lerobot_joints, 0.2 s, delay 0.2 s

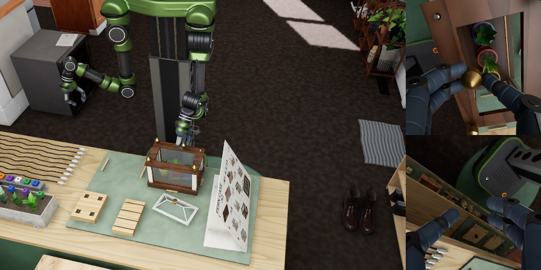R joints 70 -6 135 19 -106 164, 213 -481 969, -8 25 -96, -73 65 23, 34, tips 0 -26 145, 12 25 147, -12 25 146. L joints 7 11 131 17 -103 165, 503 240 1057, 2 -1 -100, 95 -30 3, 17, tips 0 17 145, 12 -17 147, -12 -17 147. Torso joints 646. Base. Camera 1686 591 2301, -71 -15 -69, -22 97 1
{"right_j1.pos": 70.2, "right_j2.pos": -6.3, "right_j3.pos": 134.9, "right_j4.pos": 18.8, "right_j5.pos": -106.2, "right_j6.pos": 163.9, "right_grip.pos": 27, "right_thumb_x.pos": 0.0, "right_thumb_y.pos": -26.1, "right_thumb_z.pos": 145.1, "right_index_x.pos": 11.5, "right_index_y.pos": 24.8, "right_index_z.pos": 146.6, "right_middle_x.pos": -11.5, "right_middle_y.pos": 24.9, "right_middle_z.pos": 146.4, "left_j1.pos": 7.1, "left_j2.pos": 11.2, "left_j3.pos": 130.7, "left_j4.pos": 16.5, "left_j5.pos": -102.6, "left_j6.pos": 165.2, "left_grip.pos": 13, "left_thumb_x.pos": 0.0, "left_thumb_y.pos": 17.0, "left_thumb_z.pos": 145.0, "left_index_x.pos": 11.5, "left_index_y.pos": -16.5, "left_index_z.pos": 146.7, "left_middle_x.pos": -11.5, "left_middle_y.pos": -16.9, "left_middle_z.pos": 146.8, "t1.pos": 645.5, "forward.pos": 0.0, "left.pos": 0.0, "turn_left.pos": 0.0}

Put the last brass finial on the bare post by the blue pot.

{"right_j1.pos": 70.2, "right_j2.pos": -6.3, "right_j3.pos": 134.9, "right_j4.pos": 18.8, "right_j5.pos": -106.2, "right_j6.pos": 163.9, "right_grip.pos": 27, "right_thumb_x.pos": 0.0, "right_thumb_y.pos": -25.4, "right_thumb_z.pos": 145.0, "right_index_x.pos": 11.5, "right_index_y.pos": 24.7, "right_index_z.pos": 146.6, "right_middle_x.pos": -11.5, "right_middle_y.pos": 24.7, "right_middle_z.pos": 146.3, "left_j1.pos": 18.0, "left_j2.pos": 10.5, "left_j3.pos": 133.2, "left_j4.pos": 18.1, "left_j5.pos": -106.4, "left_j6.pos": 163.3, "left_grip.pos": 1, "left_thumb_x.pos": 0.0, "left_thumb_y.pos": 4.3, "left_thumb_z.pos": 139.9, "left_index_x.pos": 11.5, "left_index_y.pos": -6.3, "left_index_z.pos": 142.9, "left_middle_x.pos": -11.5, "left_middle_y.pos": -6.9, "left_middle_z.pos": 143.5, "t1.pos": 645.5, "forward.pos": 0.1, "left.pos": 0.0, "turn_left.pos": 0.0}
